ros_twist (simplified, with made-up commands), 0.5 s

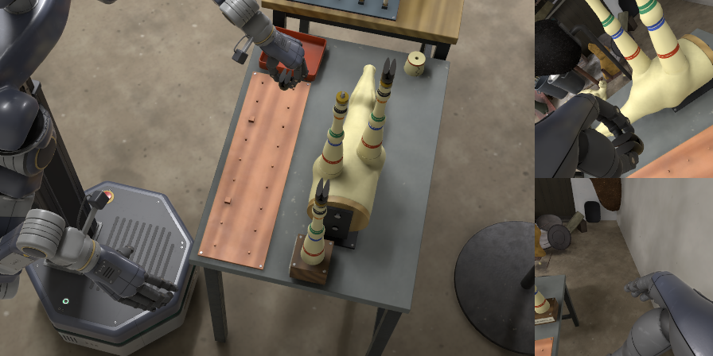R 351 -336 443, 25 43 -87, 87 -50 0, 96, tips 15 -12 123, 21 106 124, 4 106 125, -13 107 122, -28 104 102. L 472 267 277, 0 0 -100, -100 1 0, 20, tips 15 -28 125, 24 -63 126, 6 -63 125, -10 -43 56, -22 -42 51. Base. Camera 685 -826 1847, -11 46 -88, 97 25 1

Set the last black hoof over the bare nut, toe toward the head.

right_twist: {linear: {x: 0.000, y: 0.000, z: 0.000}, angular: {x: 0.00, y: 0.00, z: 0.00}}
right_gripper: {position: 0.096}
right_thumb: {thumb_x: 0.000, thumb_y: 0.000, thumb_z: 0.000}
right_index: {index_x: 0.000, index_y: 0.000, index_z: 0.000}
right_middle: {middle_x: 0.000, middle_y: 0.000, middle_z: 0.000}
right_ring: {ring_x: 0.000, ring_y: 0.000, ring_z: 0.000}
right_little: {little_x: 0.000, little_y: 0.000, little_z: 0.000}
left_twist: {linear: {x: 0.092, y: -0.086, z: 0.205}, angular: {x: 0.00, y: 0.01, z: 0.02}}
left_gripper: {position: 0.005}
left_thumb: {thumb_x: 0.000, thumb_y: 0.000, thumb_z: 0.000}
left_index: {index_x: 0.000, index_y: 0.000, index_z: 0.000}
left_middle: {middle_x: 0.000, middle_y: 0.000, middle_z: 0.000}
left_ring: {ring_x: 0.000, ring_y: 0.000, ring_z: 0.000}
left_little: {little_x: 0.000, little_y: 0.000, little_z: 0.000}
cmd_vel: {linear: {x: 0.000, y: 0.000}, angular: {z: 0.000}}
